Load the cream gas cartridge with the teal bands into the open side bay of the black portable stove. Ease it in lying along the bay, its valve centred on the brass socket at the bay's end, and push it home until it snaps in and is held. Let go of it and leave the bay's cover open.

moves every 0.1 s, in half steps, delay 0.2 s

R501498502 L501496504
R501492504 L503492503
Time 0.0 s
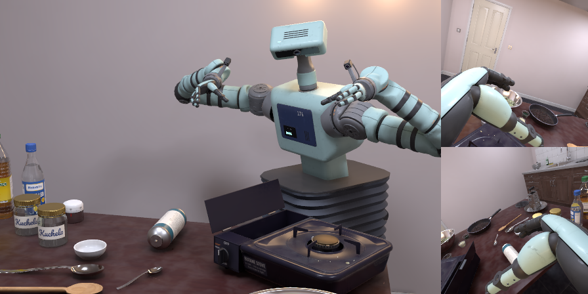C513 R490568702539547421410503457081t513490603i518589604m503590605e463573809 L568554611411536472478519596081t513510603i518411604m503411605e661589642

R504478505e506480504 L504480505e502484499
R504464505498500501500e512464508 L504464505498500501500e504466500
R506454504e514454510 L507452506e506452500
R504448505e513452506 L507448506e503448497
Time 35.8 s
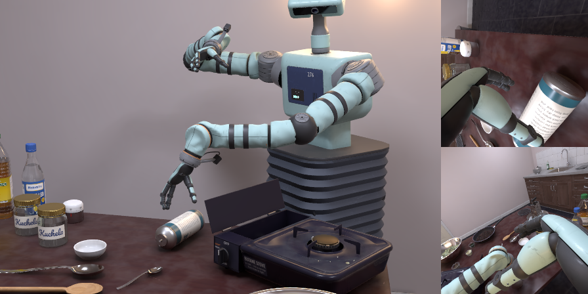C513 R490540703539547421410503457081t513490603i518589604m503590605e472542815 L469633643509585449583466457081t513510603i518411604m503411605e556580654

L505546473
L507538474
L509532477497500499500
L508524482
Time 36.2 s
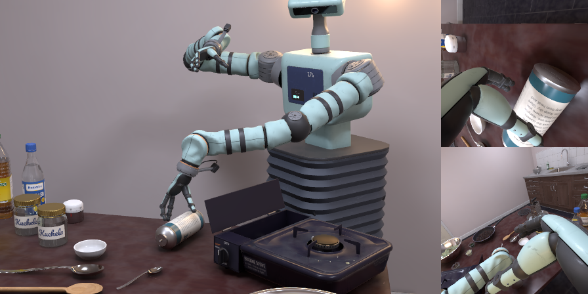C513 R490540703539547421410503457081t513490603i518589604m503590605e472542815 L469642638514583446581460458081t513509603i518412605m503412605e551579660

L507512491
hold
hold
hold
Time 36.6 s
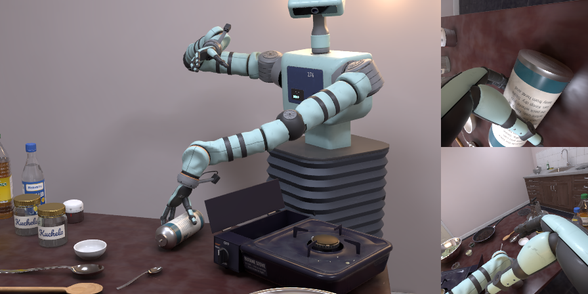C513 R490540703539547421410503457081t513490603i518589604m503590605e472542815 L470647635514583446581459458081t513509604i518412605m503412605e549579664

L506496500t500497501i500503501m500503500
Lt500495501i500506501m500505500
Lm500505500
Li500504500m500505500
Lt500497500i500503499m500505500
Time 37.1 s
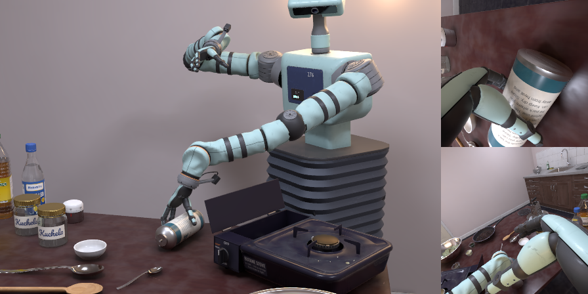C513 R490540703539547421410503457081t513490603i518589604m503590605e472542815 L470648634514583445581459458077t513506604i518417606m503416605e549579663

Lt500502500i500503500m500505500
Li500504500m500505500
Li500505500m500505500
Lm500501500
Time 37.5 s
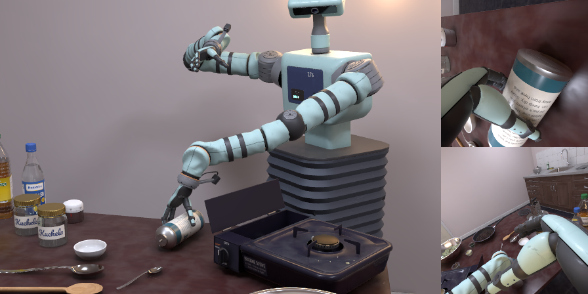C513 R490540703539547421410503457081t513490603i518589604m503590605e472542815 L470648634514583445581459458070t513504605i518421605m504422605e549579663

Li500504500m500499500
Li500505500
Li500505500
Li500505500
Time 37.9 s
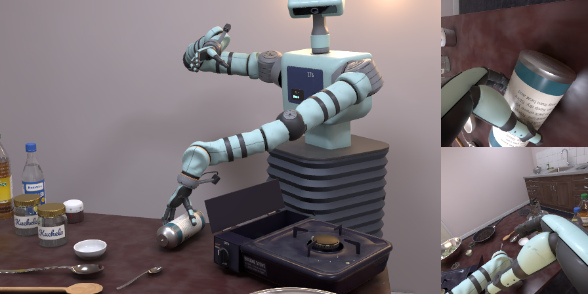C513 R490540703539547421410503457081t513490603i518589604m503590605e472542815 L470648634514583445581459458069t513507604i518427605m504423605e549579663

Li500505500
Lt500493502i500503500m500502500
Lt500477503i500511499m500507500
Lt501463501i500519497m500512499
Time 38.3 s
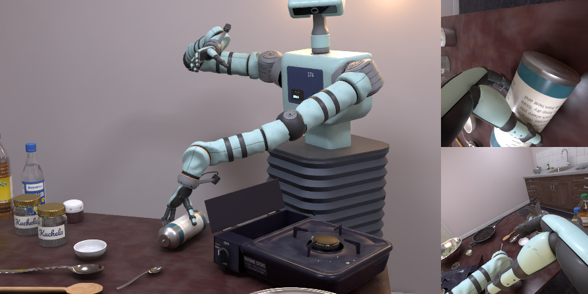C513 R490540703539547421410503457081t513490603i518589604m503590605e472542815 L470648634514583445581459458068t513507604i517431605m504423605e549579663

Lt501461499i499523495m500511498
Lt502462497i499525494m500508498
Li499526494
Lm500507499
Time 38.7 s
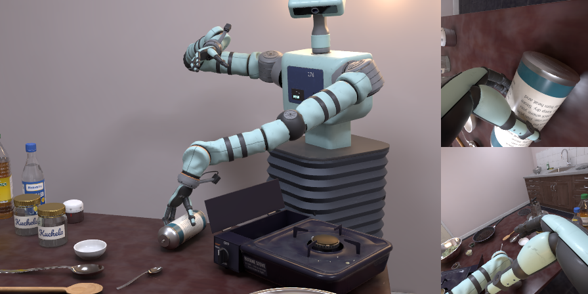C513 R490540703539547421410503457081t513490603i518589604m503590605e472542815 L470647634514582445581459459060t512503605i517430605m503430605e549579663

Lt503462497
hold
L503492501
L503474501503500501500
L504452500
L511432500
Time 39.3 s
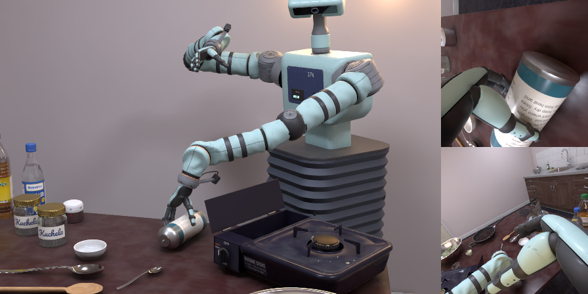C513 R490540703539547421410503457081t513490603i518589604m503590605e472542815 L470647635514583446581459458059t513502605i517430605m503430605e550579662

L517414500501502502500e528482449
L521404498502504506500e533478445
L525404497505506509500e534478449
L526402494507506508500e533478453
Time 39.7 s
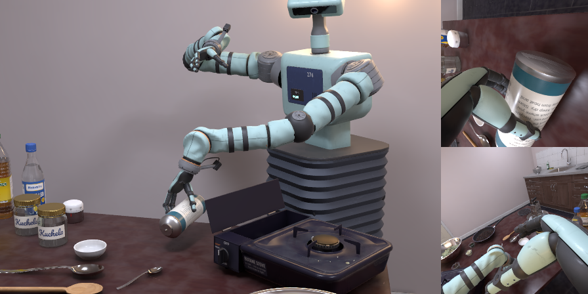C513 R490540703539547421410503457081t513490603i518589604m503590605e472542815 L472632634512583446581460457059t513502605i517430605m503431605e557576650

L529400493507506508500e532474456
L538404492507506508500t501464497
L548406492508508510500
L569420489509510512500
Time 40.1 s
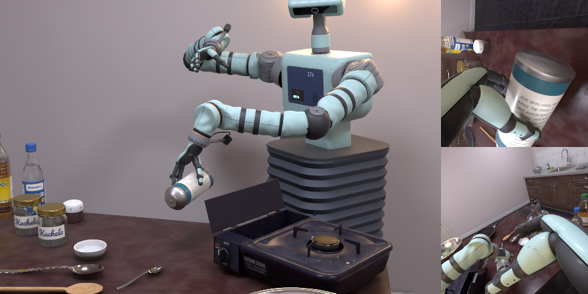C513 R490540703539547421410503457081t513490603i518589604m503590605e472542815 L477611633504586450581468451059t514502605i517430605m503431605e567572639

L585436487511510511500
L597456485511510511500
L602470482511510513500
L606478481511510513500
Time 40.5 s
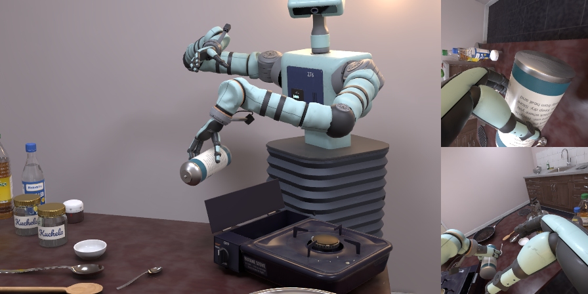C513 R490540703539547421410503457081t513490603i518589604m503590605e472542815 L495596631491589456580480443059t513502605i517430605m503431605e586570629

L606482481511510511500t500464497
L605490479508510510500
L602496476508508510500
L596504472507506508500e605498511
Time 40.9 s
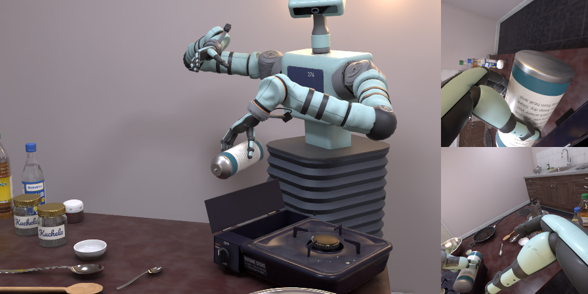C513 R490540702539547421410503457081t513490603i518589604m503590605e472542815 L515593628480591463577491436059t513502605i517430605m503431605e613569625

L589514470506504504500
L571528473510504498500
L550538481514502491500
L527546487519500482500
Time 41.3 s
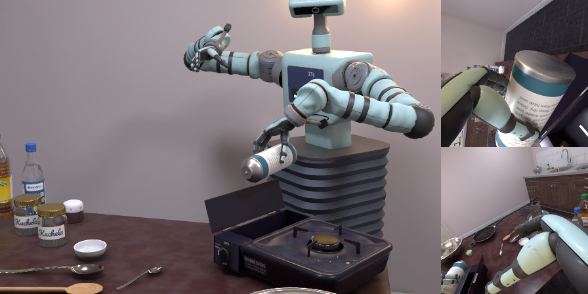C513 R490540702539547421410503457081t513490603i518589604m503590605e472542815 L535596622473591469574499433059t513502605i517430605m503431605e633569628

L510548492522500479500
L499548498522500479500
L494544502520500480500
L497524503512500487500
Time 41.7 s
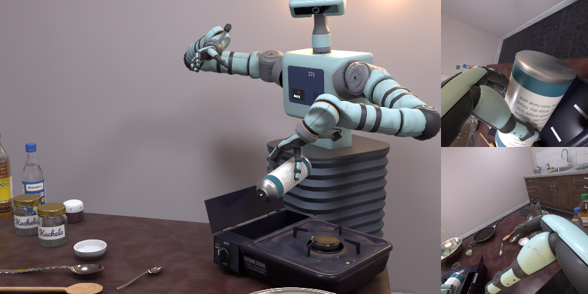C513 R490540702539547421410503457081t513490603i518589604m503590605e472542814 L540607619485598484573500432059t512502605i517430605m503431605e630571628

L501504502
hold
hold
hold
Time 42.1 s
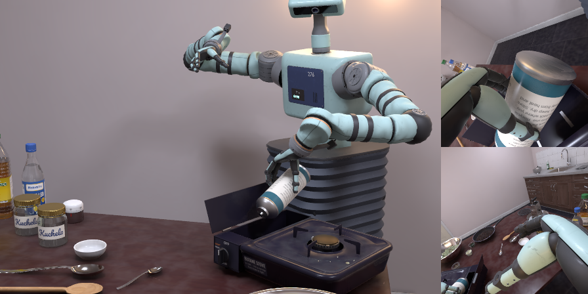C513 R490540702539547421410503457081t513490603i518589604m503590605e472542815 L540613620493599492573500432059t512502605i517430605m503431605e627573628

hold
L499494503
L497494503
hold
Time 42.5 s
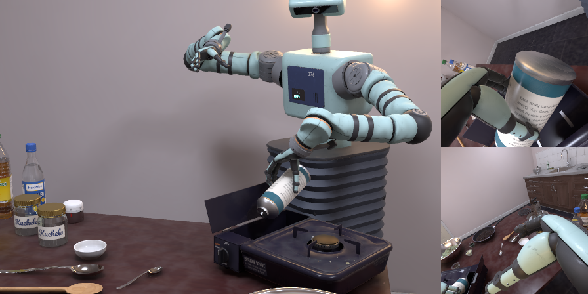C513 R490540702539547421410503457081t513490603i518589604m503590605e472542815 L540613620493599492573500432059t512502605i517430605m503431605e627573628

hold
L501494504
hold
L504506505500502496500
L505528509503506486500
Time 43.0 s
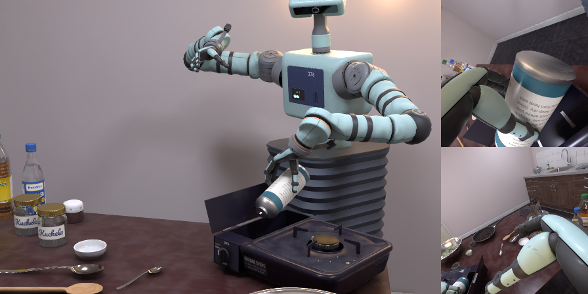C513 R490540702539547421410503457081t513490603i518589604m503590605e472542815 L539613620493599491573500432059t512502605i517430605m503431605e627573627

L507542512503508480500
L506542511503508480500
L508538510504508481500
L505532509503506486500
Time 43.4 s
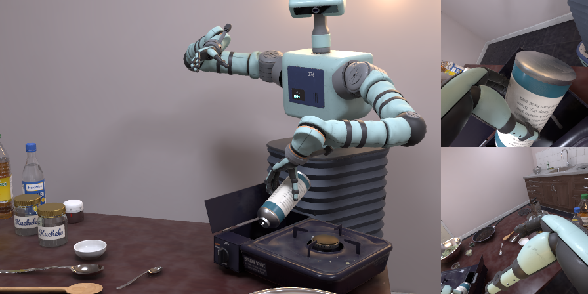C513 R490540702539547421410503457081t513490603i518589604m503590605e472542815 L541623621507600495568492427059t512502605i517430605m503431605e622575627

L503528507501504491500
L502524506500502496500
L503520503
L501518504
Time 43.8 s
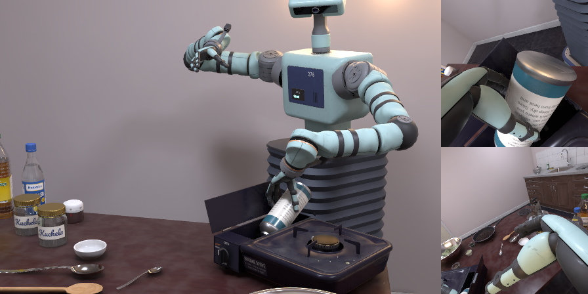C513 R490540702539547421410503457081t513490603i518589604m503590605e472542815 L542630622512599497566489425059t512502605i517430605m503431605e618578628

L500512504t503465498m501506500
hold
hold
hold
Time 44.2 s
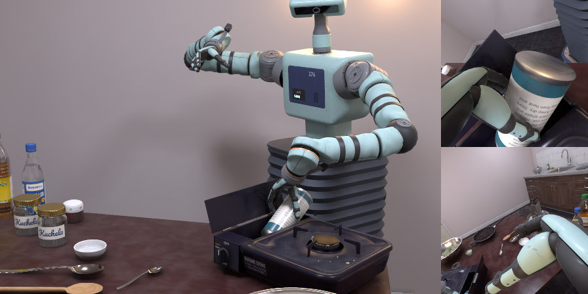C513 R490540702539547421410503457081t513490603i518589604m503590605e472542815 L542632622512599497566490426059t512502605i517430605m503431605e618579629

hold
L500500504t501482501i500513498m500503499
L501500502t499500500i500500501m500501500
L503498501t500501500i500499500m500499500
L505496502499500496500t500501500i500499500m500498500
L514484510510498492500t500501500i500498500m500497500
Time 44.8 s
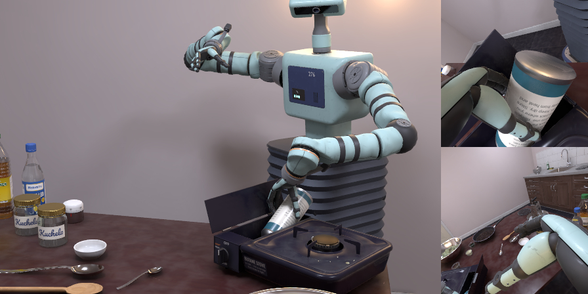C513 R490540702539547421410503457081t513490603i518589604m503590605e472542815 L542632622511599497566490425062t512504605i517429606m504430606e618579629

L524470519523494487500t500502500i500498500m500497500
L528466524526492484500
L527466526526492484500i500497500m500497500
L524468525527492486500t501499500i500493500m500493500
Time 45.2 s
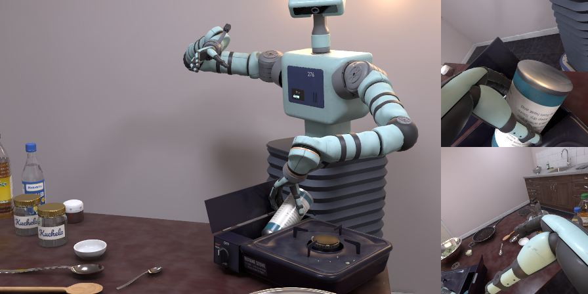C513 R490540702539547421410503457081t513490603i518589604m503590605e472542815 L546628624518598508568494427067t512507604i517427606m503427606e619576627

L523472521523494487500m500493500
L516482513514496491500t500498500
Lt500498500
L501496502t500497500
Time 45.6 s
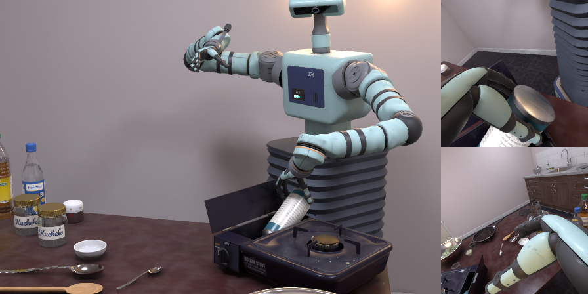C513 R490540702539547421410503457081t513490603i518589604m503590605e472542815 L551622630527593526571499430073t513506604i517420606m503421606e621573626

hold
Lt500498500i500501500m500501500
Lt500499500i500504500m500504500
hold
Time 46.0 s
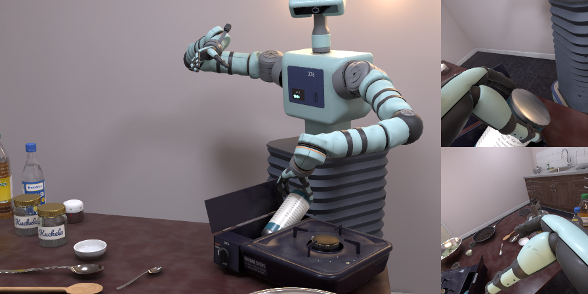C513 R490540702539547421410503457081t513490603i518589604m503590605e472542815 L551622630527592527571499430071t513503604i517420606m503420606e621573626

Li500504500m500504500
Li500504500m500505500
Li500504500m500505500
Li500504500m500505500
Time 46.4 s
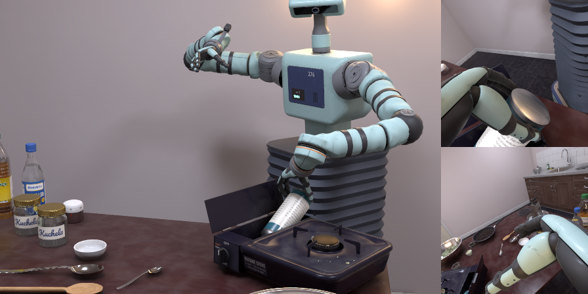C513 R490540702539547421410503457081t513490603i518589604m503590605e472542815 L551622630527592527571499430066t513503604i517425606m503425606e621573626

Li500504500m500505500
Li500504500m500505500
Lt500497501i501500500m500501500
Lt500485501i500506499m500503499
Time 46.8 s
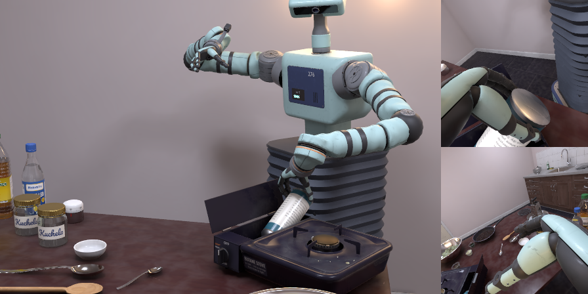C513 R490540702539547421410503457081t513490603i518589604m503590605e472542815 L551622630527592527571499430062t513504604i517429606m503430606e621573626

Lt501473500i500513498m500506498
Lt501469499i499517498m500509498
hold
Lt502470498i500517498m500510498
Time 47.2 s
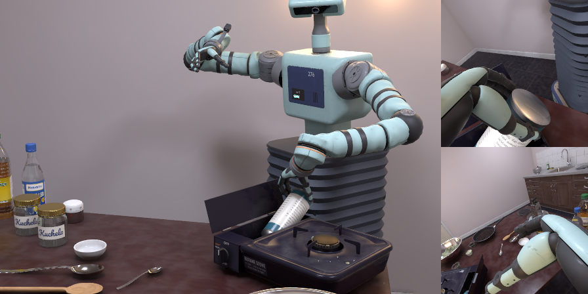C513 R490540702539547421410503457081t513490603i518589604m503590605e472542815 L551622630527592527571499430058t512500605i517430605m503431605e621573626

hold
hold
L501496504
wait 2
L494498502502500499500
L487498501
L486498497499500503500
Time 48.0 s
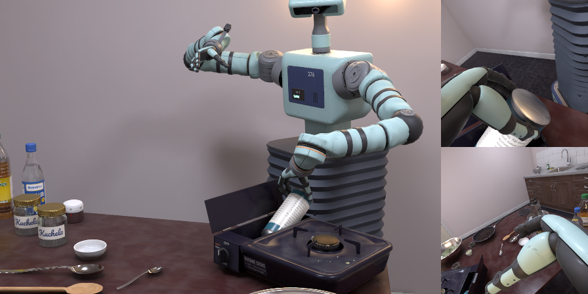C513 R490540702539547421410503457081t513490603i518589604m503590605e472542815 L551622630528592528571499430057t513500605i518430605m503431605e620573626

L488500492497500503500
L489502489496500506500
L488504490492500507500
L488504490491500505500t500471497i499518497
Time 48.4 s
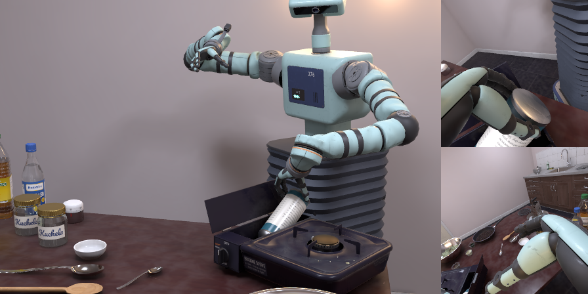C513 R490540702539547421410503457081t513490603i518589604m503590605e472542815 L548623628526593526571500430057t514500605i518430605m503431605e617574626

L488504490489502506500
L488506492488502507500
L491508493488502507500
L492510495486502508500
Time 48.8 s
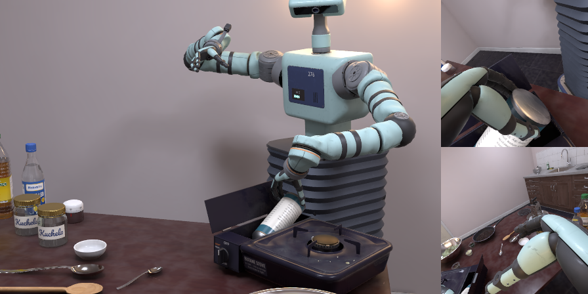C513 R490540702539547421410503457081t513490603i518589604m503590605e472542815 L545625625522595520571498429057t513500605i517430605m503431605e616575627

L492510497486502508500
L494512496486502508500
L495518493486502508500t496471498
L495518493486500508500
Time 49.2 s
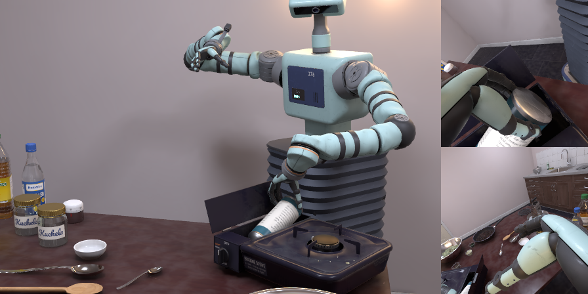C513 R490540703539547421410502457081t513490603i518589604m503590605e472542815 L543627624517598510570495428057t517500605i518430605m503431605e617577628

L497512499486500508500
L501508504488502509500
L504506505491502510500
L503508507492500507500
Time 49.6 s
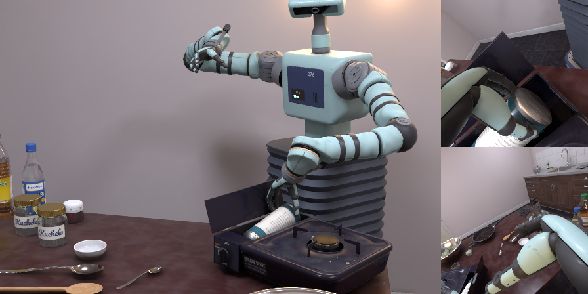C513 R490540702539547421410503457081t513490603i518589604m503590605e472542814 L542632622511599499570492429055t511499605i517431605m503431605e620579629

L502510506492500507500
L500510506492500507500
L500512506491500505500
L498510507493500503500
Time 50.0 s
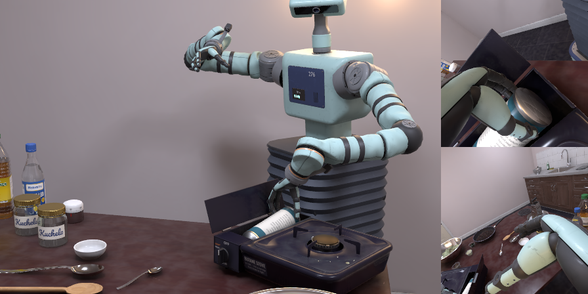C513 R491540702539547421410503457081t513490603i518589604m503590605e472542815 L543634622505600494570492429055t511499605i517431605m503431605e623581630

L499510509494500502500t502472498i500516498m501509498
L498510507496502500500
L498508507
hold
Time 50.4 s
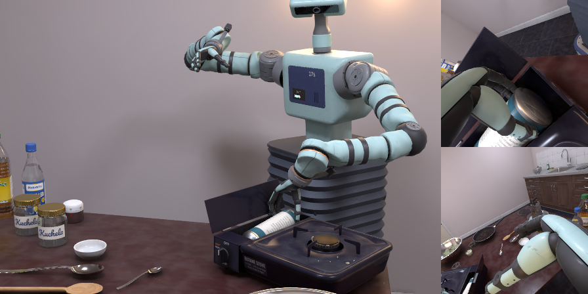C513 R490540702539547421410503457081t513490603i518589604m503590605e472542815 L543635622499600491571494430055t511499605i517431605m503432605e625582631

hold
L500504506t502478500i500512499m501506499
L501502504t500493501i500504500m500502500
L501498504t500501500i500499500m500499500
L503494503t500502500i500499500m500499500
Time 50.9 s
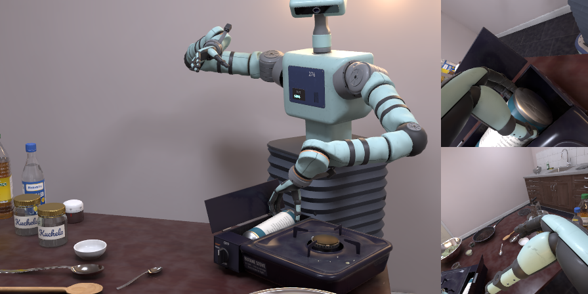C513 R490540702539547421410503457081t513490603i518589604m503590605e472542815 L543635622499600491571494430055t512499605i518431605m503432606e625582631

L503484503t500503500i500499500m500498500
L501476504i500498500m500497500
L501482504i500497500m500496500
Lt501500500i500494500m500493500
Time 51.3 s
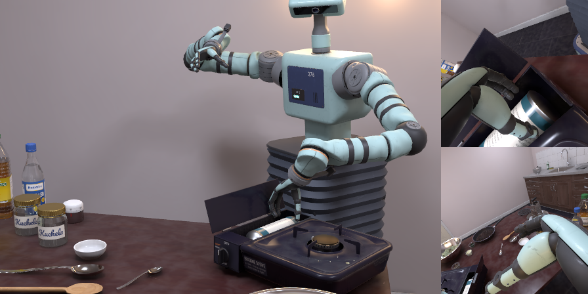C513 R490540702539547421410503457081t513490603i518589604m503590605e472542815 L543633622501599490570492429059t512501605i518429605m503430606e626580630

L501496502t501498500
Lt501496500m501496500
L501496502
Lm501497499
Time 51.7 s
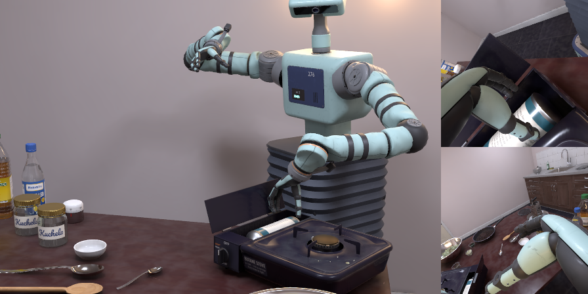C513 R490540702539547421410503457081t513490603i518589604m503590605e472542814 L543631622501599489570491429063t512500605i518423606m503425606e626580630

L501496502501500502500t500498500i500504500m500505500
L501496497502500506500t500493500i500510500m500511500
L502496493503500507500t500490500i500511500m500512500
L502496493505498509500t500490500i500511500m500512500
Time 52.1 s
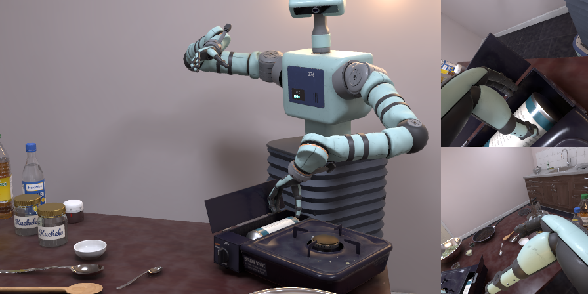C513 R490540702539547421410503457081t513490603i518589604m503590605e472542815 L543631622499600490570494429051t513494605i518430606m503432606e626580630

L502496493505498509500t500491500i500512500m500513500
L502496493504500509500t500491500i500513500m500511500
L503496492504500509500t500490500i500506500m500506500
L503496492505500509500t500489499i500505499m500503499
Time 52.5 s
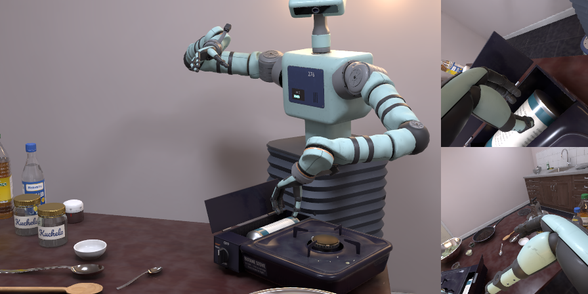C513 R490540702539547421410503457081t513490603i518589604m503590605e472542815 L543631620493600494571501430028t513484605i518442606m503445606e628581631

L502496493505500509500t500492498i500507498m500504498
L502496493504500509500t500499500i500502500m500501500
L502496495504500509500t500498500m500501500
L502496495505498509500t501487496i500506498m500504499
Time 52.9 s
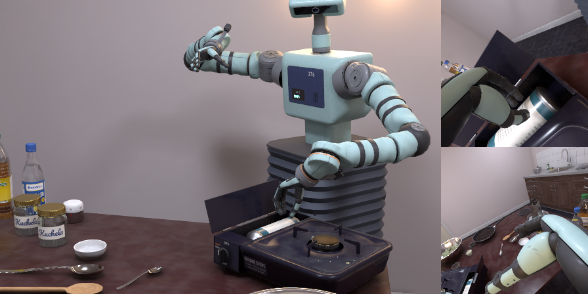C513 R490540702539547421410503457081t513490603i518589604m503590605e472542815 L543631618485599498571509430014t513475604i518449605m504449605e629583632

L503498492508498510500t500499500i500501500m500499500
L507506491511500513500t500501501i500498501
L508510493511500513500t499505502
L506512498
